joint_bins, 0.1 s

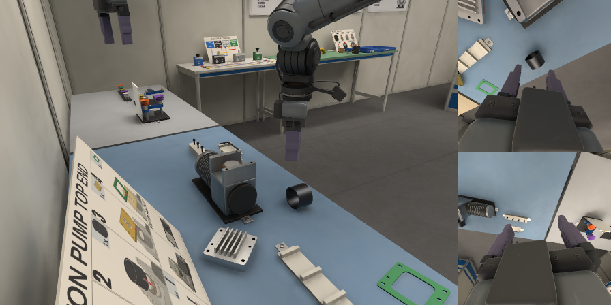R joints -28 112 19 116 -72 13 127, 385 -447 393, 0 0 -100, 0 -100 0, 94. L joints 71 27 -111 115 -70 -27 112, 299 106 155, 0 0 -100, -90 -43 0, 54. Torso joints 655. Base. Camera 854 408 434, -67 -61 -42, -66 75 -3

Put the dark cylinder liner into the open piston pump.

128 128 128 128 128 128 128 255 120 131 129 124 132 123 151 213 128 128 128 128
